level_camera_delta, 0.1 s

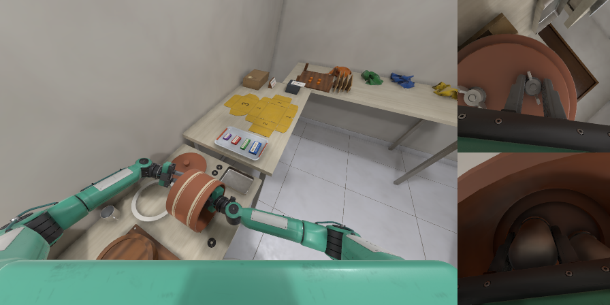R -137 644 358, -77 10 64, -26 85 -46, 49. L -203 643 395, 95 27 -16, 31 -77 56, 25. Base. Head 0 48. Camera 769, 0 75 67, 100 0 0

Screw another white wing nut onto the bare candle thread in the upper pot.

R502499501500500500490 L500502498516500491476 B500500500
